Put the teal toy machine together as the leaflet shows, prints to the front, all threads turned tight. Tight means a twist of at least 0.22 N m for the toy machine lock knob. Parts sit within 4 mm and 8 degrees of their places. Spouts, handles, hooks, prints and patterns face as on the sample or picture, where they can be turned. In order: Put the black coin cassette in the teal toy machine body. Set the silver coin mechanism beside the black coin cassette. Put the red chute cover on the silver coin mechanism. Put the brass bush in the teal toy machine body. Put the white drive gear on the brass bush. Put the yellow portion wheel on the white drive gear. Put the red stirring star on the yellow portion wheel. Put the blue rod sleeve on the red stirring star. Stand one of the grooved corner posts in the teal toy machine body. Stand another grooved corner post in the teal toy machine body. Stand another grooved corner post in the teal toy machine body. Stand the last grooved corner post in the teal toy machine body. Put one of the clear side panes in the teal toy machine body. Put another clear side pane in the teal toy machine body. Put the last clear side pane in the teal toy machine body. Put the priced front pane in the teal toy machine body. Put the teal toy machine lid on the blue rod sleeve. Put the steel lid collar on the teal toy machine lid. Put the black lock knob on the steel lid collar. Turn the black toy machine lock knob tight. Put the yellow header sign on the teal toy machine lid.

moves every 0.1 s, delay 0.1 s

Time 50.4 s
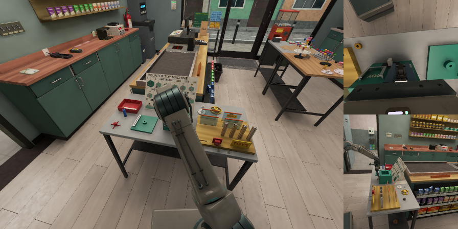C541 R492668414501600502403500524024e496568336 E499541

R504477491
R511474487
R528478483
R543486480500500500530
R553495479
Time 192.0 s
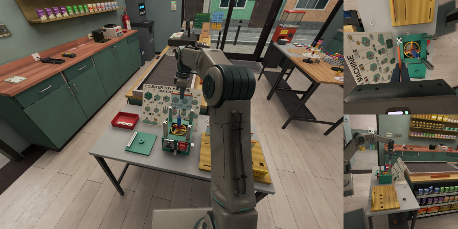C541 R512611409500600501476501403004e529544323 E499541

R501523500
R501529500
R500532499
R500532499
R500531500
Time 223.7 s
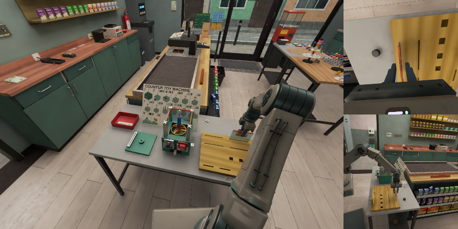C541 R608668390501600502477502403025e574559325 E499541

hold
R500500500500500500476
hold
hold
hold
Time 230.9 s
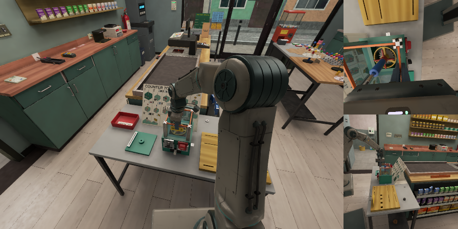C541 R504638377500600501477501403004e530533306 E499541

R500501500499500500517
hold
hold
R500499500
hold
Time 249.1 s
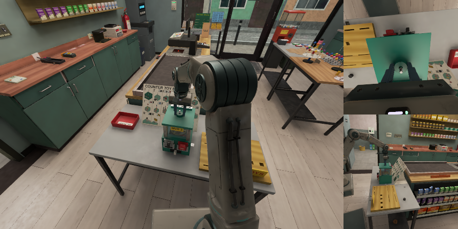C541 R509628393500600501403500523036e522537311 E499541

R499502498
hold
R498503498
R497502499
hold
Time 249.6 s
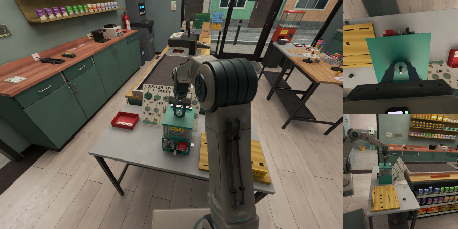C541 R508628393500600502403500523036e522537311 E499541

R498503501
R498503501
R498502501
R498503502
R499503502
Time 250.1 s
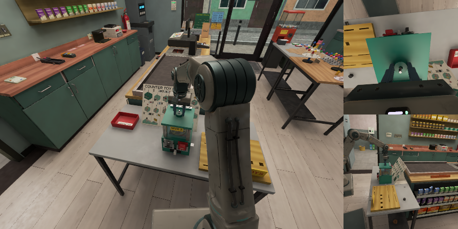C541 R508628393500600502403500524036e521537312 E499541

R500503503
hold
R500502503
R501503504
R502503503
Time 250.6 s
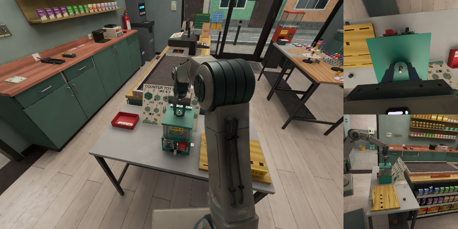C541 R508628394500600501403500523036e521537313 E499541

hold
R503503503
R504502503
R504503502
R505503501
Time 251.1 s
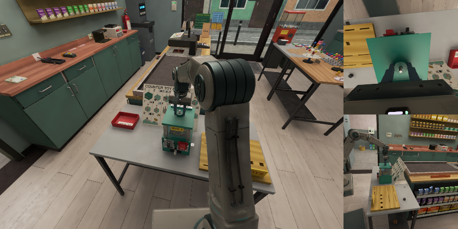C541 R509628394500600501403500523036e522537313 E499541

R506502501
R506502500
R506503499
hold
R506503498
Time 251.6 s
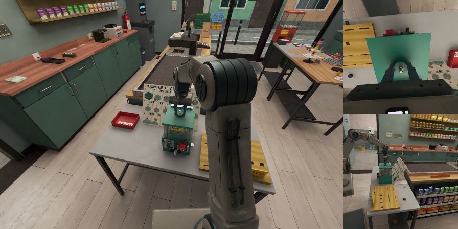C541 R509628393500600501403500523036e522537312 E499541

R505503499
R503502499
R502503499
R500503500
R499502500
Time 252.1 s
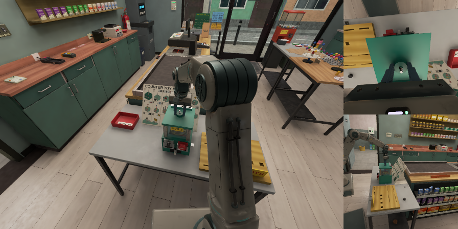C541 R509628393500600501403499523036e522537312 E499541

R498502501
R498503501
R498503500
hold
hold
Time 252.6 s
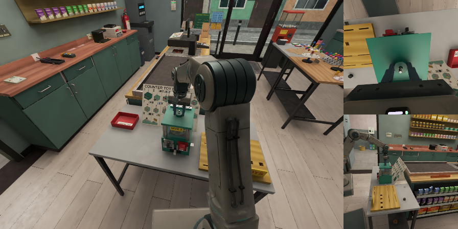C541 R508628393500600501403500523036e521537312 E499541

hold
R498502499
R497503499
hold
R496503499
R495502499
R494503499
R493503499
R491503500
hold
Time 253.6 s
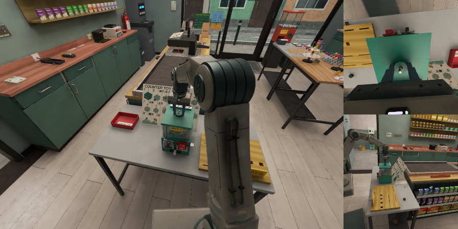C541 R507628393501600501403500524036e521537312 E499541

R494502500
R496503500
R497502500500499500500
R498501500
R500500500
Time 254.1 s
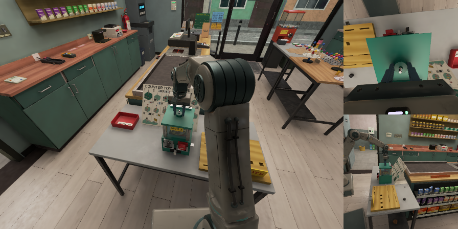C541 R508628393501600501403501523036e521537312 E499541

R501499500
R502500500
R502501500500501500500
R502502500
R502503500
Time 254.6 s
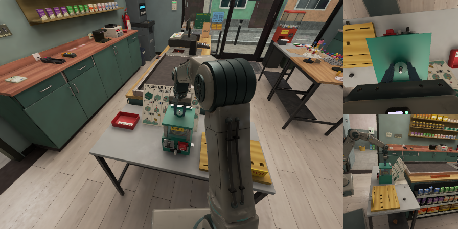C541 R509628393501600502403501524036e521537312 E499541

hold
R501503501
hold
R500503502
hold
R501503503
R500503504
R501503505
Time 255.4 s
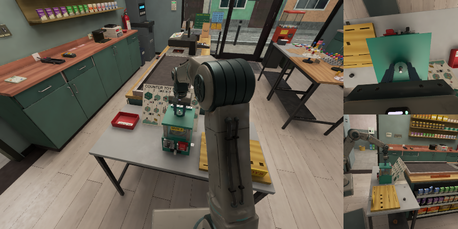C541 R509628394501600501403501524036e521537312 E499541

R501503505500500500500
R502503507
R502503506
R502502505
R502502503
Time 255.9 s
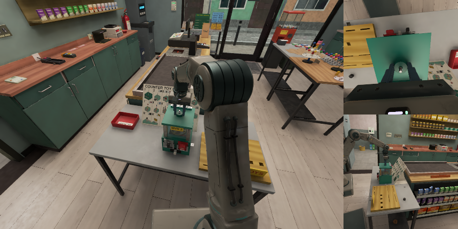C541 R508628394501600500403501523036e521538314 E499541

R501502500502499500500
R501503499
R501503497
R500503497
hold
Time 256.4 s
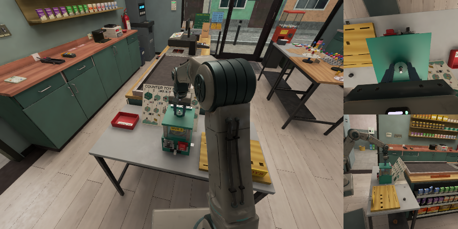C541 R508628393501600501403501523036e522537312 E499541

hold
R500502499
hold
R501503500
R502503500
R503502500
hold
R504503500
R505503500
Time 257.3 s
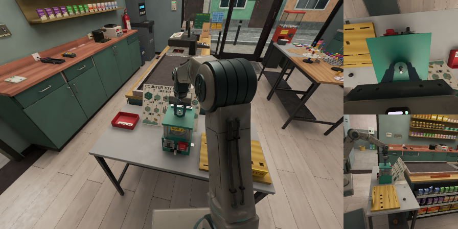C541 R509628393501600502403500522036e522537311 E499541

hold
R506502499
R508502499
R510503499
hold
R509502499499501499500
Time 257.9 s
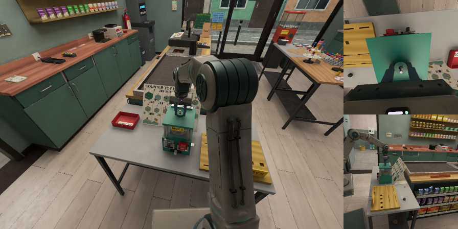C541 R510628393500600502403500522036e523537311 E499541

R507502499
R505503500
R503503500
R501502501
R499503501
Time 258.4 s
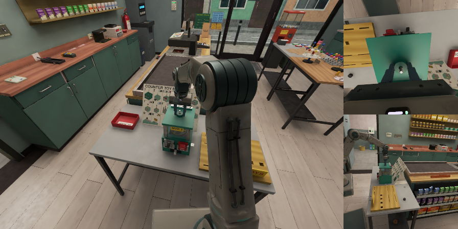C541 R509628393500600502403500523036e522537312 E499541

R498503501500500499500
R498503500500499499500
R497503499
R498502499499499499500
R498503499499498499500
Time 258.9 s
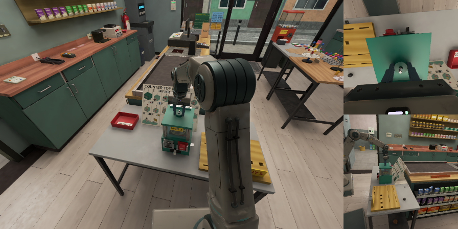C541 R507628393500600502402500522036e521537312 E499541

R499503499
hold
R498503498500500500500
R498503497
R499503496
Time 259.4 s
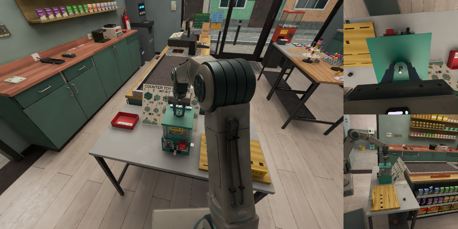C541 R508628393501600502402501521036e521537312 E499541

hold
R499503495
R498503494
R498502493
R498503493
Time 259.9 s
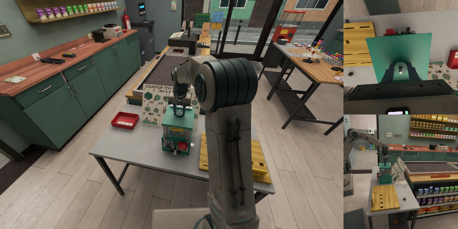C541 R508628392501600503402501521036e521536310 E499541

R498503494
R499503496
R499503498498501500500
R500503500
R500503502
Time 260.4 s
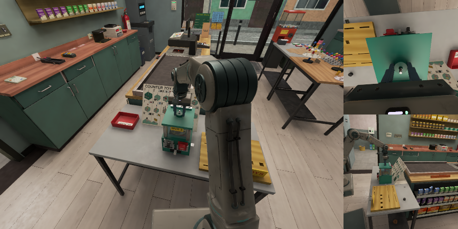C541 R508628393501600503402501522036e521536311 E499541

R500503503
R500503502499501500500
hold
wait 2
R500503500
R499503500
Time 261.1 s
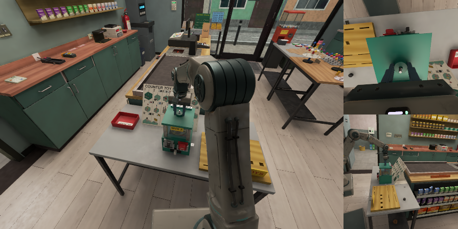C541 R508628394501600502403501523036e521537312 E499541

R498503499
hold
R497503499
R496503499
hold
R495503499
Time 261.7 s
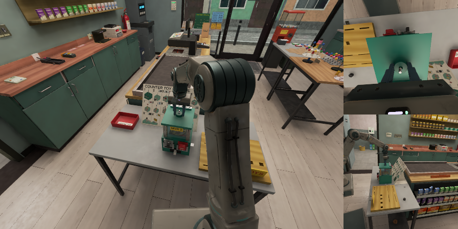C541 R508628393501600502403501523036e521537312 E499541

R494503499
R492503498
R490503499
R489503499
R491503499499499501500
R493503500499498501500
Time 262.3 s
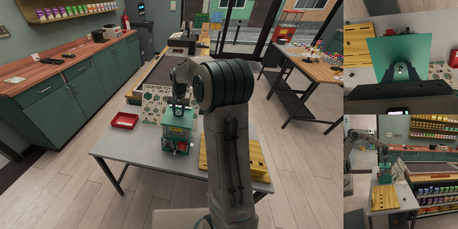C541 R507628393502600502403502523036e520537312 E499541

R495503500
R497503500500498501500
R499503499
R501503499
R501503499499500501500
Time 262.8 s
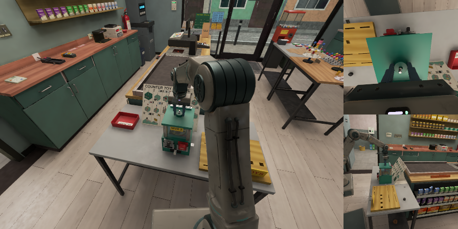C541 R508628393502600502402501521036e521537312 E499541

hold
R501503500
R502503500
hold
hold
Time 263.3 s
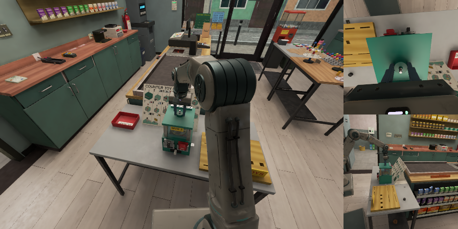C541 R509628393501600501402501521036e522537312 E499541

hold
R500505500499501501500
R500506500499502501500
R501507500499502501500
R500500501500500500500
R500500500
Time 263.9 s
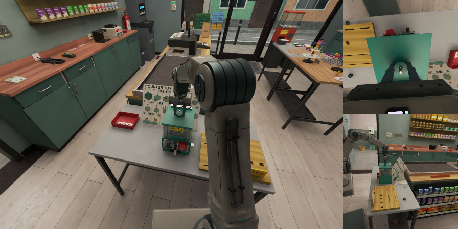C541 R508628393500600501403500523036e522537312 E499541

R500500500500499499500
hold
hold
hold
R500500498500501500500
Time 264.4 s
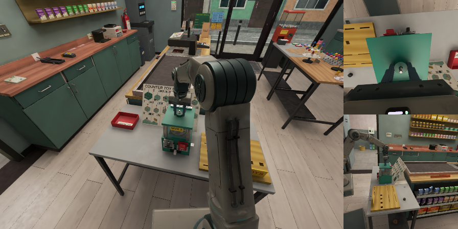C541 R508628393501600501402500522036e522537312 E499541

R500500497499502501500
R502501499
R503501501
R501501502
R499501502
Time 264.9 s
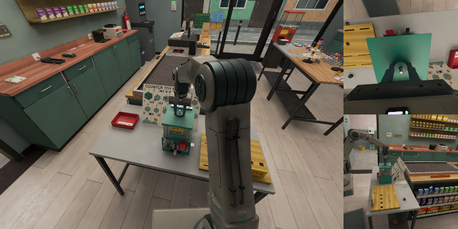C541 R509628393500600501403500523036e522537312 E499541

R499501500
R500501499
hold
hold
hold
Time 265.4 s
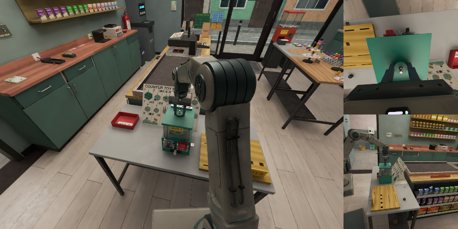C541 R509628393500600500403500523036e522537312 E499541

R500502499
R500502498
R502502499
R503502501
R501503502
R499503502
R499503501
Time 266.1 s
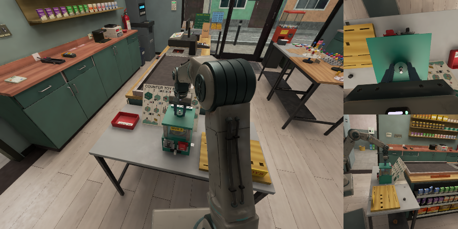C541 R509628393500600500403500523036e522537313 E499541

R500503499
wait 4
R500504500
hold
R501503501
R501503500
hold
R500502499
hold
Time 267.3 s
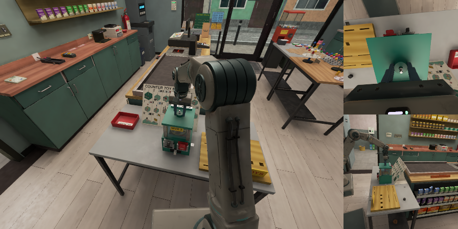C541 R509628393500600500403500523036e522537312 E499541

R499503499
R499503500
R500503501
R500502501
R500502501
R500503502
R502503501
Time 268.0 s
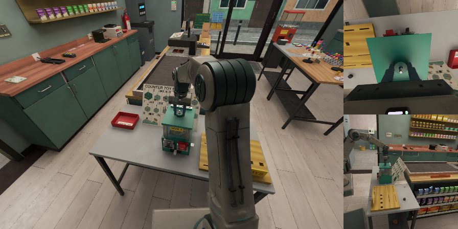C541 R508628393500600500403500523036e522537312 E499541

hold
R502502500
R502503500
R503503499
R503502498
hold
R503503498
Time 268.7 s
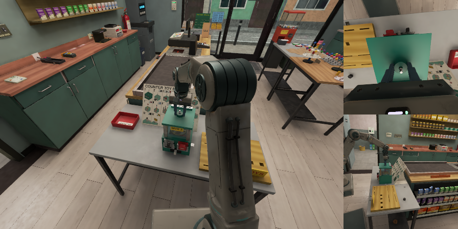C541 R509628393500600500403500523036e522537312 E499541

R503503497
R502503496
R502502496
R502502496
R501502497
R500503498
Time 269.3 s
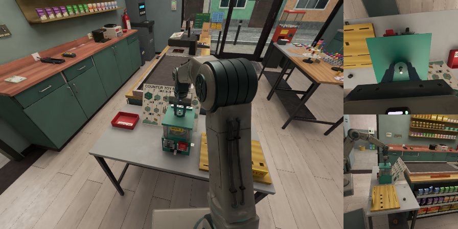C541 R509628393500600501403499523036e522537311 E499541

R500502499
R499502501
hold
R498503502
hold
